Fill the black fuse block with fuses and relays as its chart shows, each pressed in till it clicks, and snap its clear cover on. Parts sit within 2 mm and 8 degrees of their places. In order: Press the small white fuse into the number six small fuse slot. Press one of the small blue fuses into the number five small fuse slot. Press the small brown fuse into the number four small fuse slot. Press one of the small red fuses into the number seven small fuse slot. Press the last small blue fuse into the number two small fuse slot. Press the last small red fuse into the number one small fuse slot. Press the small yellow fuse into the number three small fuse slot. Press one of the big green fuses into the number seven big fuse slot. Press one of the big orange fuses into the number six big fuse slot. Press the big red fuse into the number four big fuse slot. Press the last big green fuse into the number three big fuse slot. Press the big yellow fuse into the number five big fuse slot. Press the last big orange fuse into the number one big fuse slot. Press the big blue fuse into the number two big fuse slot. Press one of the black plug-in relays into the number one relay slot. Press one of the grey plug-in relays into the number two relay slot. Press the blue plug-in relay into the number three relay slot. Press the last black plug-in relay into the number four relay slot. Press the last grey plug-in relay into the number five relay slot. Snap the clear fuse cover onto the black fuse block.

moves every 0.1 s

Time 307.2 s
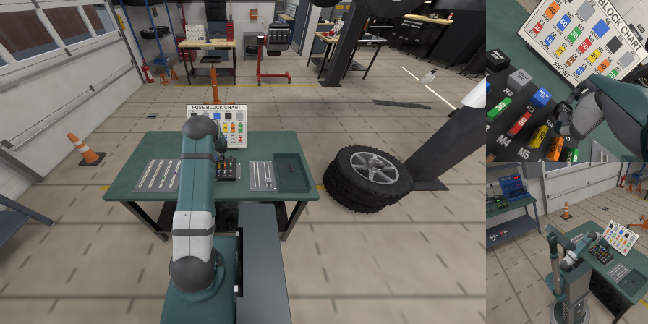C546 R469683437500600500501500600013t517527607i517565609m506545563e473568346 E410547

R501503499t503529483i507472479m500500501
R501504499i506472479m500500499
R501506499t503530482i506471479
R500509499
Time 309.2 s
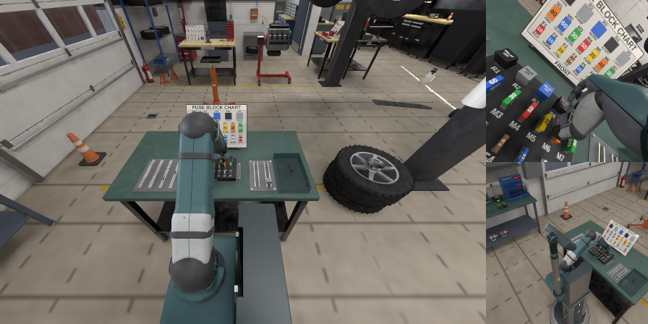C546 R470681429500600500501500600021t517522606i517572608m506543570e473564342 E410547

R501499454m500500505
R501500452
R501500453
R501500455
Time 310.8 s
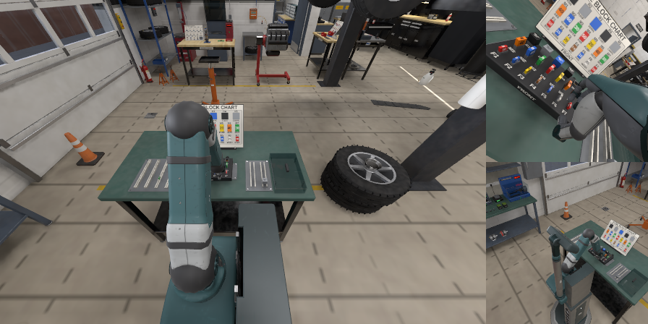C546 R471681399500600500501500600021t517522606i517572608m506543574e472550329 E410547

B450500501
B442500501
B437500501
B435500501
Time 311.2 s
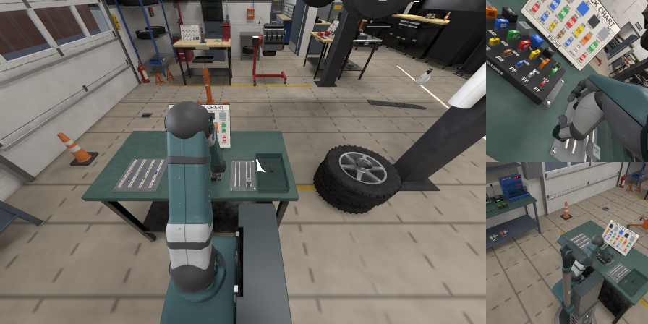C546 R470681399500600500501500600021t517522606i517572608m506543574e470550329 E410547

B435500501
B437500500
B442500500
B450500500
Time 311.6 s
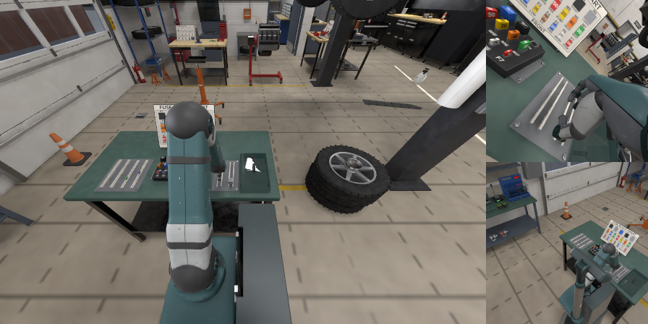C546 R470681399500600500501500600021t517522606i517572608m506543574e470550329 E410547

B459500500
B470500500
B482500500
hold
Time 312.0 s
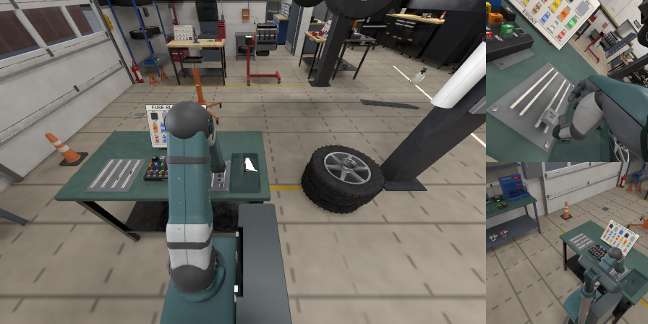C546 R470681399500600500501500600021t517522606i517572608m506543574e472550329 E410547

hold
hold
hold
hold
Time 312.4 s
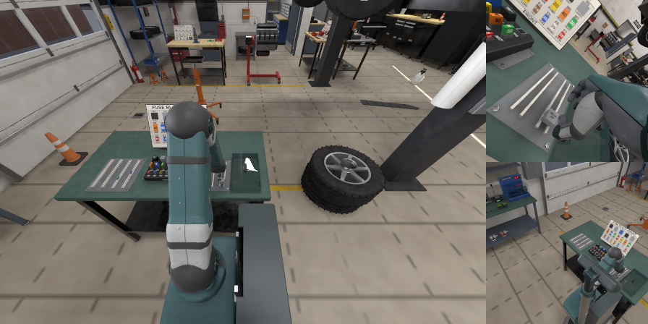C546 R470681399500600500501500600021t517522606i517572608m506543574e473550329 E410547

hold
hold
R501510500
R502521500500501500500
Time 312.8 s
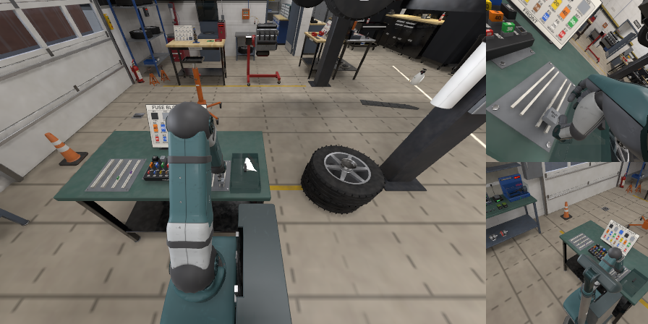C546 R471683399500600500501500600021t517522606i517572608m506543574e473551330 E410547

R502527501
R501527501
R500522499
R500515499
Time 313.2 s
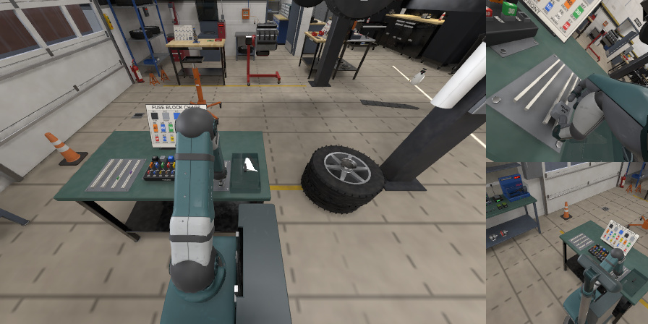C546 R471694399500600500502500600021t517522606i517572608m506543574e474558337 E410547

R500507500
hold
hold
Rt500505500i500495500
hold
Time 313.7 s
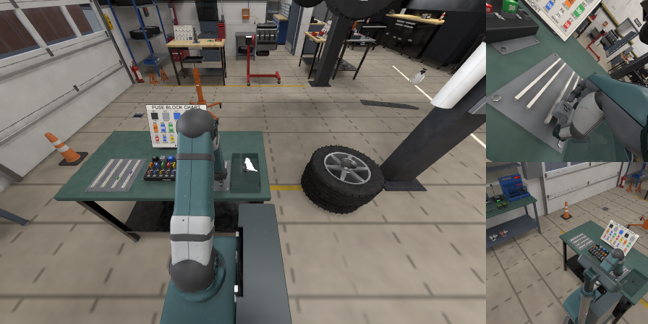C546 R471695399500600500502500600017t517524606i517569608m506543574e474560339 E410547

Ri500495500
Rt500502500i500495500
Rt500502500i500495500
Rt500498500i500499500
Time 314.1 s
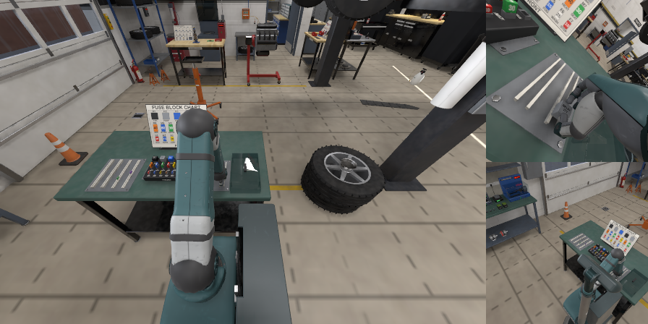C546 R471695399500600500502500600013t517526607i517565609m506543574e474560339 E410547

R500501500t500500499i500498498
Rt500503498i501496497m500500497
R500499500t501505498i501495497
R500490500i501495498m500500497
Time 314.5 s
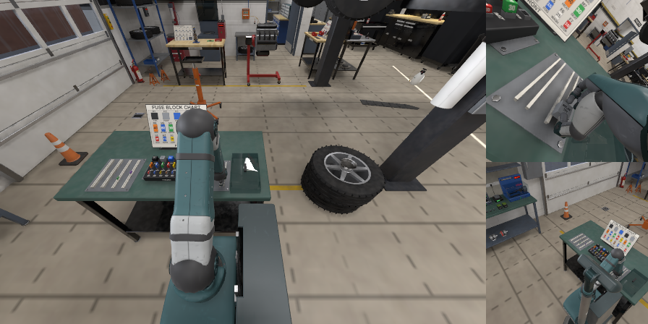C546 R471694399500600500502500600013t518526607i518565608m506543571e474560339 E410547

R500479501t500505498i501493498m500500497
R500468505m500500497
R500464512m500500497
R500472527500500500500
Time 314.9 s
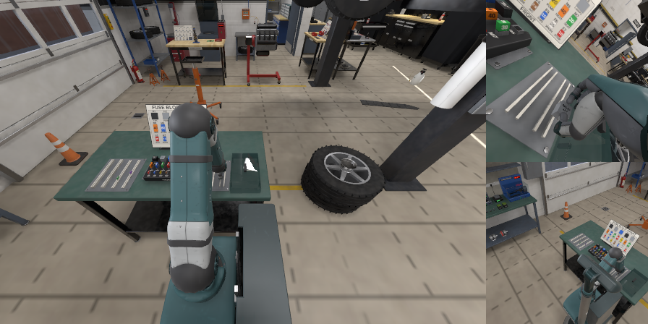C546 R471681403500600500502500600013t518527607i517565608m507543568e474552332 E410547

R499484540i501493497m500500497
R499490546
R500491547m500500497
R500491546
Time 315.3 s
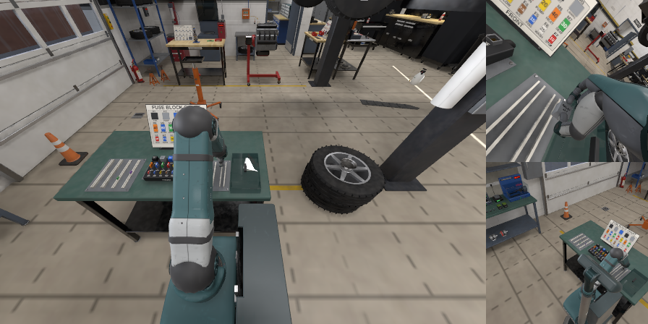C546 R471677422500600499502501600013t518527607i517565608m507544564e474556335 E410547

R500491544
R499493536m500501499
R499494527
R500496514
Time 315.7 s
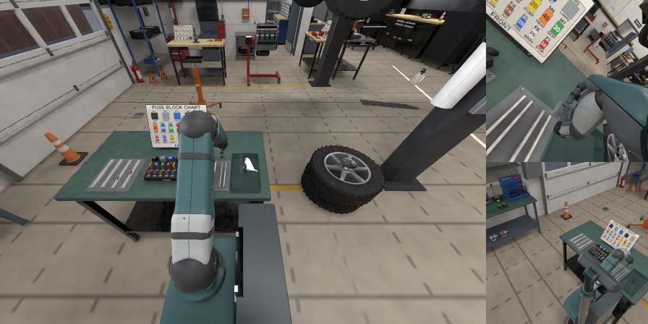C546 R471674436500600499502501600013t518527607i517565608m507544563e473562341 E410547

hold
hold
hold
B503500500
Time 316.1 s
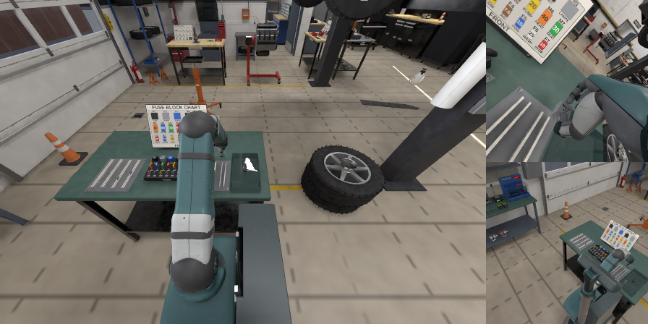C546 R471674436500600500502500600013t518527607i517565608m507544563e473563341 E410547

B513500500
R499500500 B526500500
B540500500
B550500499
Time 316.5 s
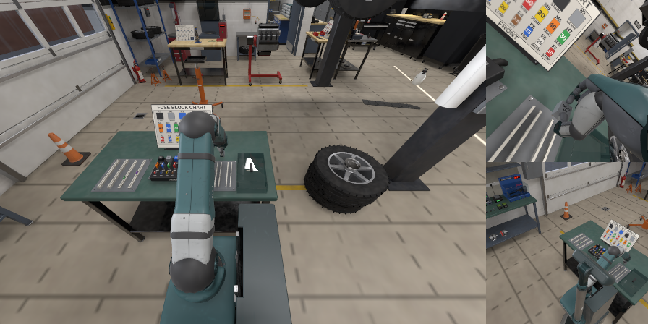C546 R470674436500600500502500600013t518527607i517565608m507544563e476563341 E410547

B558500499
B562500499
B563500499
B560500499
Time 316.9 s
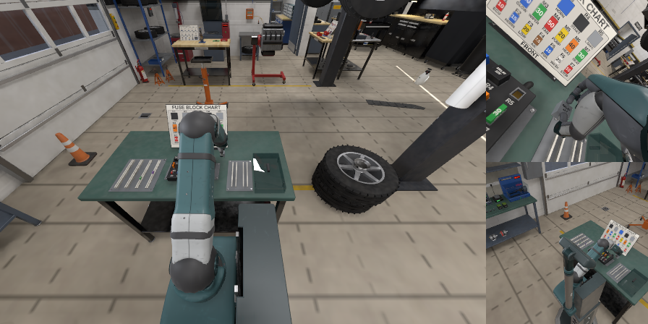C546 R471674436500600500502500600013t518527607i517565608m507544563e477563341 E410547

B554500499
B545500500
B534500500
B521500500
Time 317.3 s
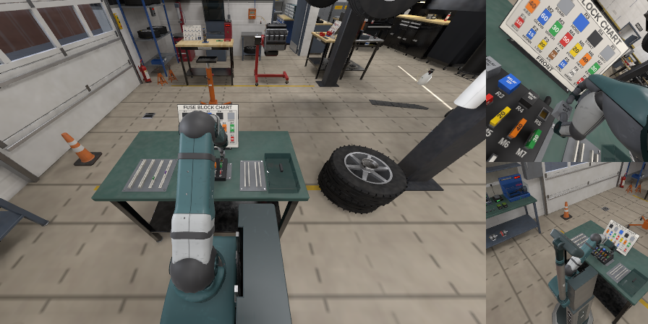C546 R471674436500600500502500600013t518527607i517565608m507544563e475563341 E410547

hold
hold
hold
Rt498504498
